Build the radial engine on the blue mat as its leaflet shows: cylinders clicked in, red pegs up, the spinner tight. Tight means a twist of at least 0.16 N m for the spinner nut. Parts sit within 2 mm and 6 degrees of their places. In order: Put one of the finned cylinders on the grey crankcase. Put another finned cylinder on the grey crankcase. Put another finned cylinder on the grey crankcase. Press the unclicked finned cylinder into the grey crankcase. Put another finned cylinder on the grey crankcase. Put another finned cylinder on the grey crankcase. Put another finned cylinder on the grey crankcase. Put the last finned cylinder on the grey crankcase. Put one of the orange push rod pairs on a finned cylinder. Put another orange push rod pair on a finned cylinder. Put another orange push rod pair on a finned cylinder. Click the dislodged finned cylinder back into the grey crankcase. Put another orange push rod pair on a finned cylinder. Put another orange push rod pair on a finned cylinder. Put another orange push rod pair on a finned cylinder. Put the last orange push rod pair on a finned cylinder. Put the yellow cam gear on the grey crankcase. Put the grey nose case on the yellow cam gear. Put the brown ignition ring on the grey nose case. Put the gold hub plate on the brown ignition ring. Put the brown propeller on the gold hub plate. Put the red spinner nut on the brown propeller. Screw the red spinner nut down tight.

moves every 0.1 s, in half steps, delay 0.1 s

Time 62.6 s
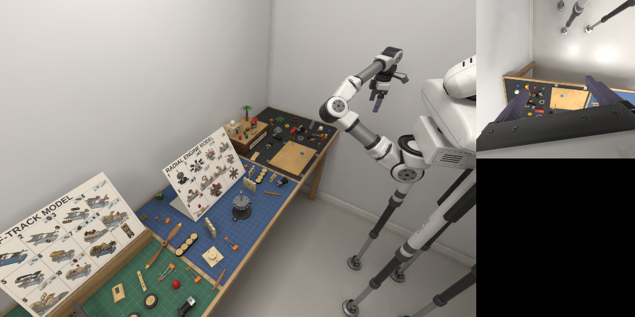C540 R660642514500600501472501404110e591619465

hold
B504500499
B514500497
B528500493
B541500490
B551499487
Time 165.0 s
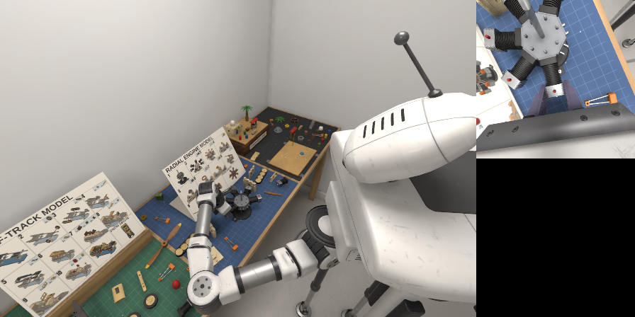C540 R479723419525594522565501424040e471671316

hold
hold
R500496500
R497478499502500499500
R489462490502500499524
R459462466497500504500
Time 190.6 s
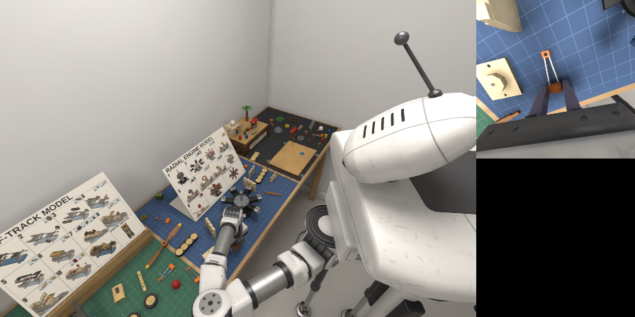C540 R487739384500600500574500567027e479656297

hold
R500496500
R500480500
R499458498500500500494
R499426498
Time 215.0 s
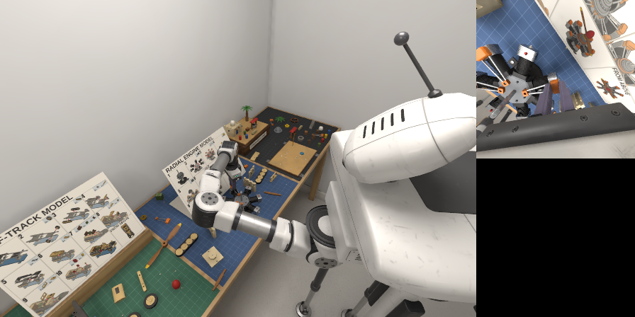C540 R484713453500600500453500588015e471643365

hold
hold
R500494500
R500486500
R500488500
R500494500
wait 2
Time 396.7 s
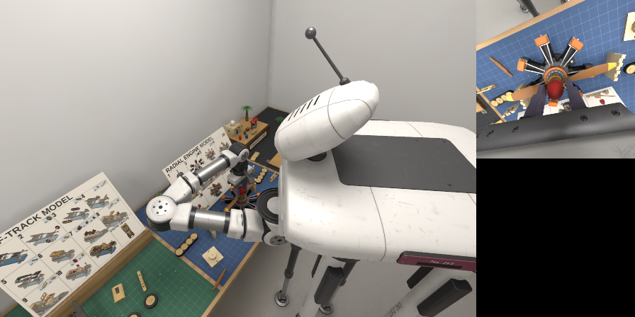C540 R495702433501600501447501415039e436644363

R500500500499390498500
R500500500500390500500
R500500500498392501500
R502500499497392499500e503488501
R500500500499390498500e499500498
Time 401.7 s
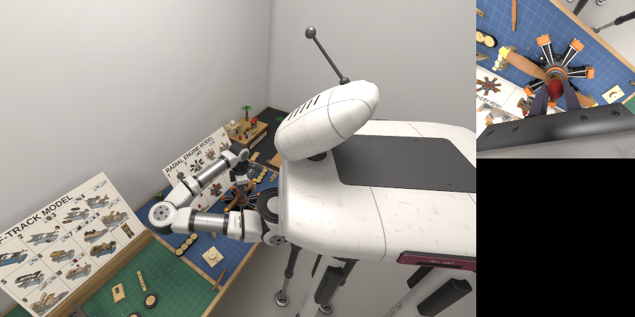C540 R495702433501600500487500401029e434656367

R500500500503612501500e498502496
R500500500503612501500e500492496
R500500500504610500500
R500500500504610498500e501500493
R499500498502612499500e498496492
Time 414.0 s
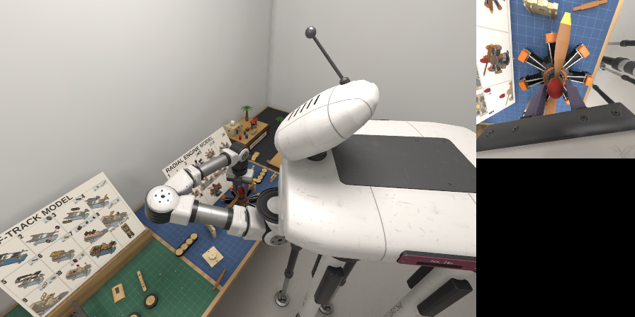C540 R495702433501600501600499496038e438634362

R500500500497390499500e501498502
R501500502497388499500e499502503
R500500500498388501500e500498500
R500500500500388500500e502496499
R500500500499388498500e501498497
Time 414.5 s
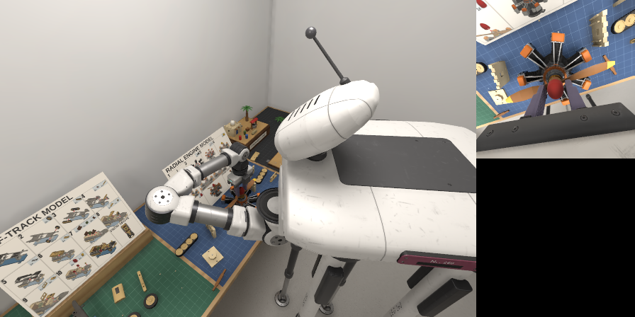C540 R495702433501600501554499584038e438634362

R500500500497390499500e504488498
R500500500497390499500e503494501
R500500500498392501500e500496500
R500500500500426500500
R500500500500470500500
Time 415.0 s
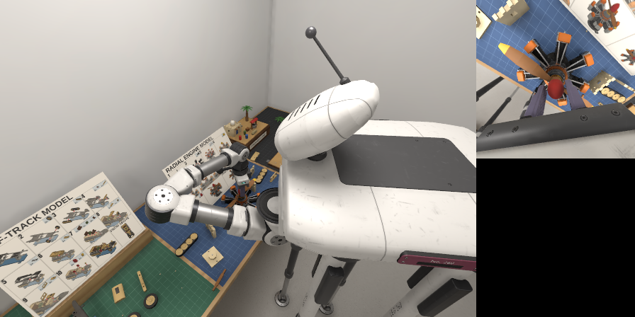C540 R495702433501600501459500591038e439632362

hold
R500500500500500500494
hold
hold
hold
R500500500500500500494
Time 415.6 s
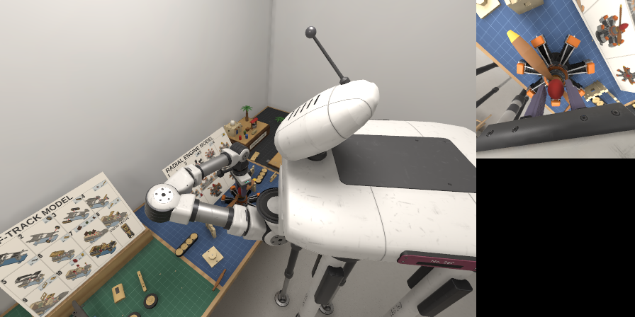C540 R495702433501600501453500588032e439632362

hold
R502500499500500500494
hold
R500500500500504500500
R500500500500538500500
R500500500500580500500
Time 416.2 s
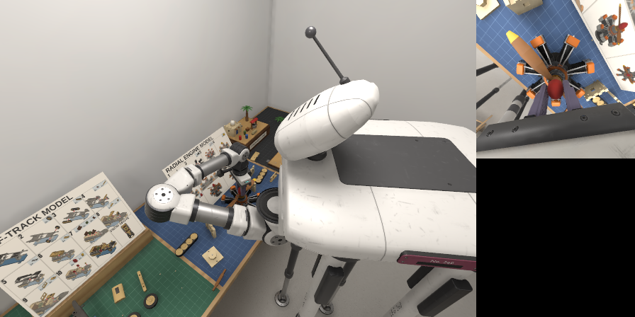C540 R495702433501600501471500596029e439633362

R500500500501604502500e484546508
R500500500503610501500
R500500500503612501500
R500500500503612501500
R500500500502612499500e489548505
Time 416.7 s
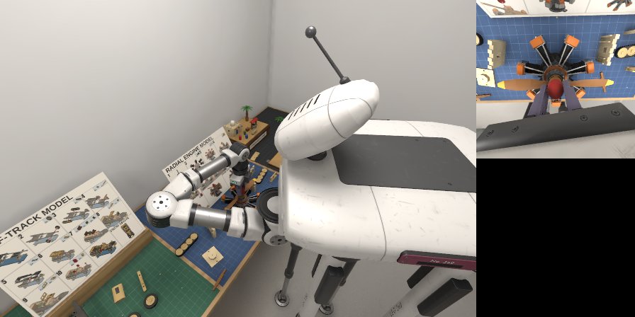C540 R495702433501600500560499580029e436644364

R500500500502610499500
R500500500504610498500
R500500500504612498500
R500500500502612499500
R500500500502610499500e496538506
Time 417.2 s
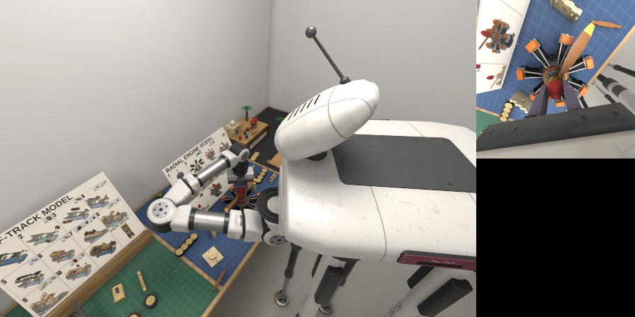C540 R495702433501600500599499489029e434654366

R500500500502610499500e496528502
R500500500503612501500e498502496
R500500500503612501500
R499500498503612501500
R499500498503612501500e502490495
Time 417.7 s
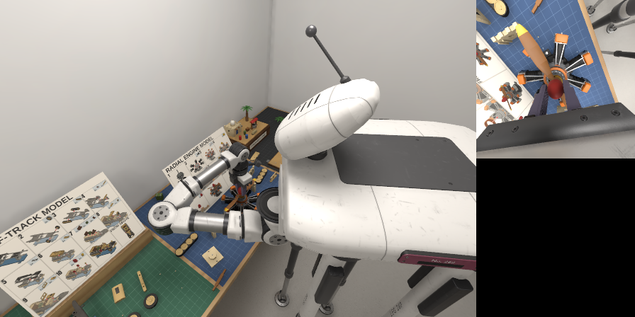C540 R495702433501600501531500405029e434659367

R500500500503612501500
R500500500501610502500
R500500500503612501500e501490497
R500500500503612501500
R500500500503612501500e500506500
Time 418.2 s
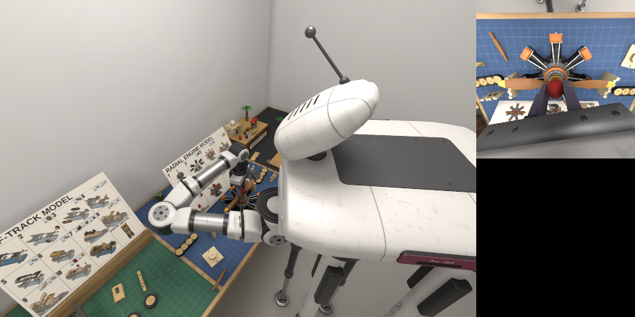C540 R495702433501600500442501419029e434657367

R500500500503612501500e500492496
R500500500503610501500
R500500500503610501500
R500500500502612499500
R500500500502612499500
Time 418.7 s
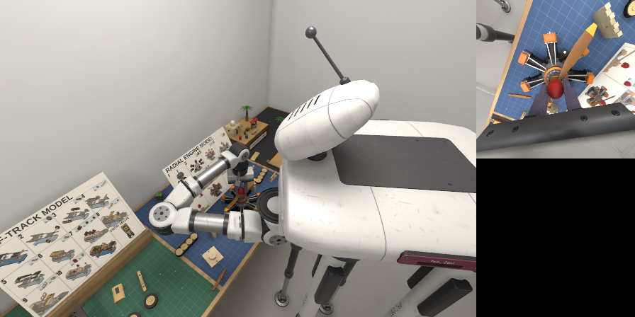C540 R495702433501600500400501509029e434660368

R500500500503608501500
R500500500502574499500
R499500498502530499500
hold
R499500498500500500500
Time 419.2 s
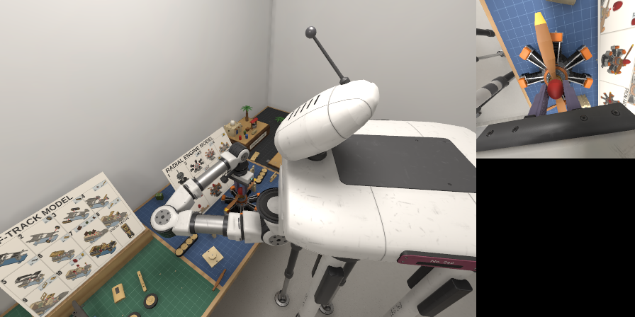C540 R495702433501600501419500559029e434665369

R500500500500500500510
R500500500500500500509
hold
hold
hold
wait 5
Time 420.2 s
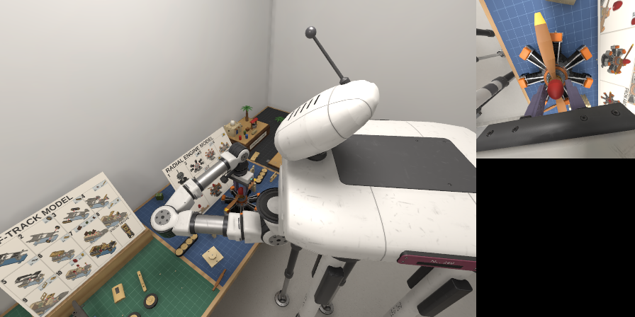C540 R495702433501600501419500559038e434665369

R500500500500496500500
R500500500500464500500
R500500500497426499500
R500500500497404499500
R500500500500398500500
R500500500500398500500
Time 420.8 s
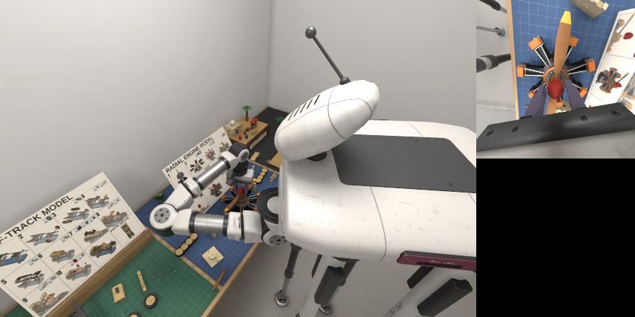C540 R495702433501600501400501498038e434659367

R500500500499398498500
R500500500499398498500
R500500500499398498500
R500500500497398499500
R500500500497396499500
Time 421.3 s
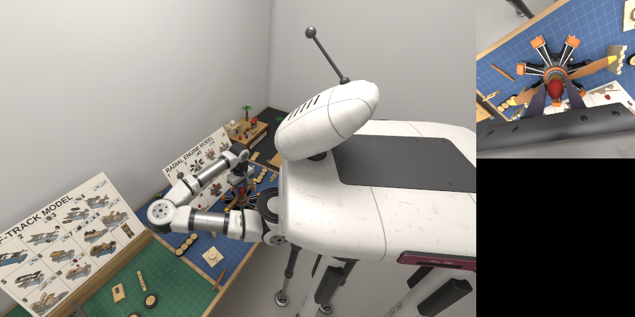C540 R495702433501600501437501423038e434650365

R500498500499396498500
R500498500499398498500
R500500500499398498500
R500500500498400501500
R500500500498432501500
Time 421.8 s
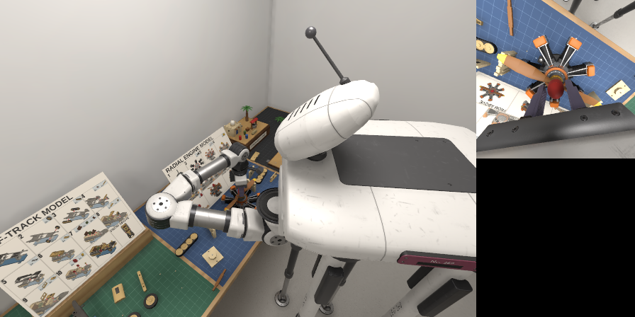C540 R495702433501600501536500407038e437640363

R500500500500474500500
hold
R500500500500500500494
hold
hold
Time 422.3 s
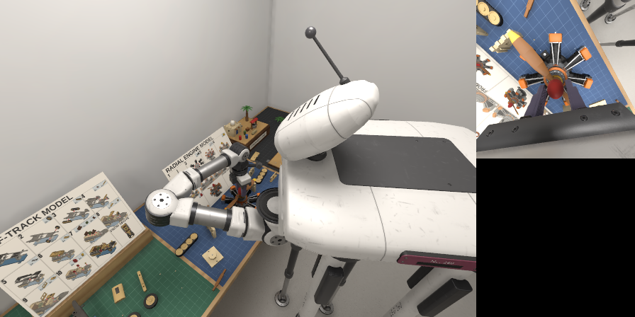C540 R495702433501600501547500412038e437638363

hold
R500500500500500500494
hold
R500500500500500500494
hold
R500500500502502499500
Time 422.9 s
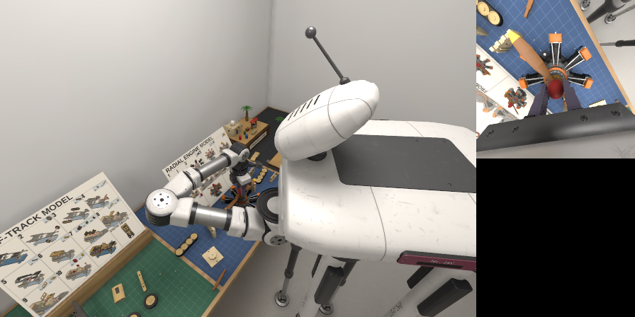C540 R495702433501600501547500412029e437638363

R500500500502532499500
R500500500500572500500
R500500500501592502500
R500500500503596501500
R500500500503596501500
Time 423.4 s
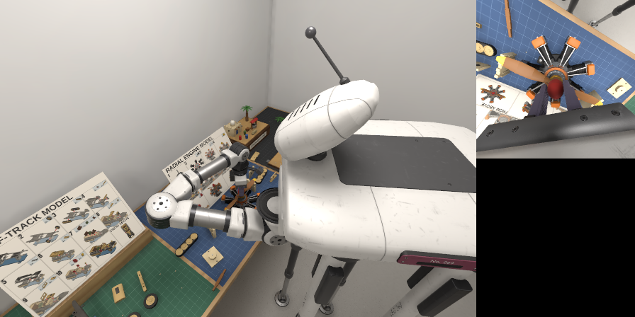C540 R495702433501600500487500401029e435645364

R500500500503596501500
R500500500503596501500
R500500500502596499500
R500500500502596499500
R500500500502596499500
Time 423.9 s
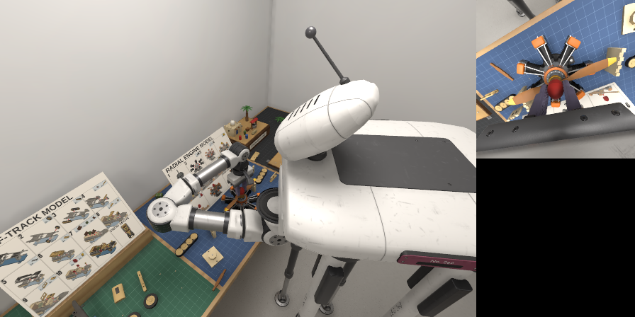C540 R495702433501600500414501448029e434653366

R500500500502596499500
R500500500504594498500
R500500500504564498500
R500500500502526499500
hold
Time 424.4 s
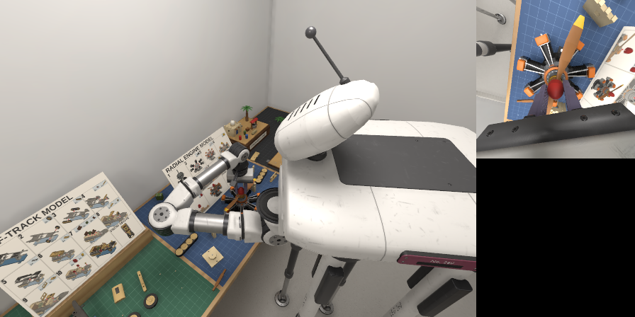C540 R495702433501600501400501510029e434659367

hold
R499500498500502500512
hold
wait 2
R500500500
hold
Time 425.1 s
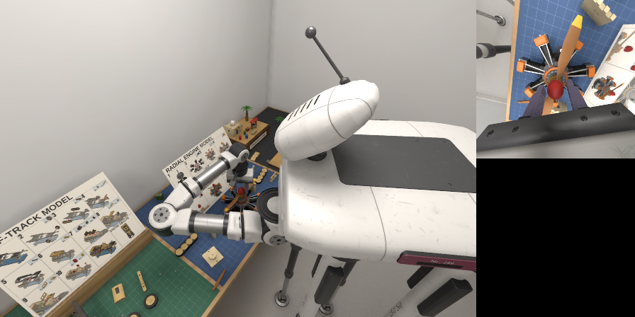C540 R495702433501600501401501511041e434659367

R500494500
R500480500e502466495
R503460501e504444496
R507432501e506444504
R524418503e509446522
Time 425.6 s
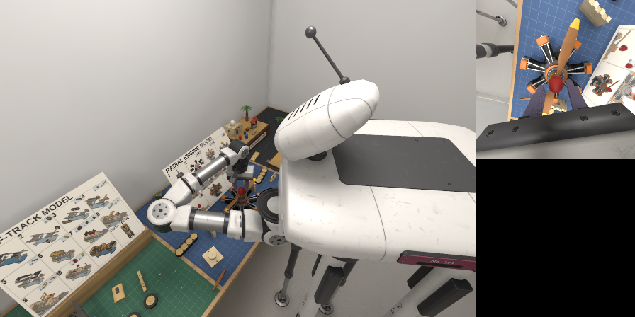C540 R497691433501600501401501511041e435650367

R557428507
R585442513498500501500
R598454516
R595462515
R580468511500500500500e538464579
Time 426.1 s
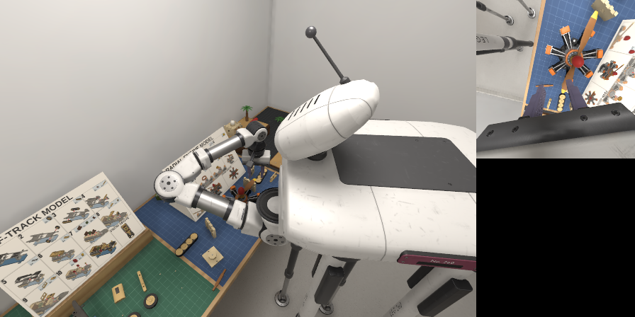C540 R520677436500600501401500510041e442634387

R563476509e532478564
R541484506
R522492504
R510496502
R503500501500500500500
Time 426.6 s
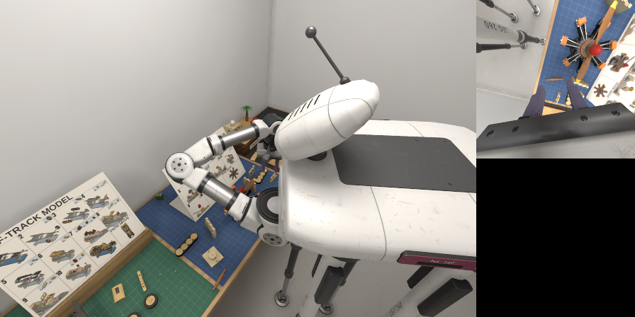C540 R528674437500600501401500510041e447629397

R500500500
hold
hold
hold
hold
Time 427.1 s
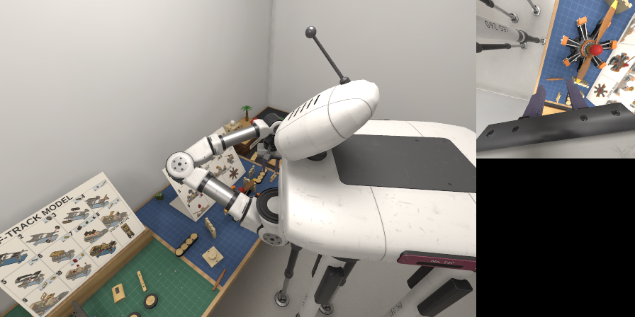C540 R528674437500600501401500510041e447629397

hold
hold
hold
hold
hold
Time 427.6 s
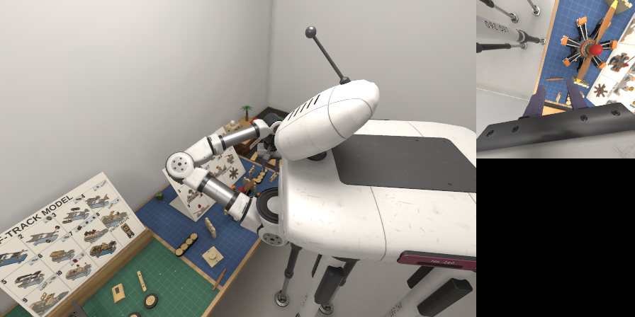C540 R528674437500600501401500510041e447629397

done
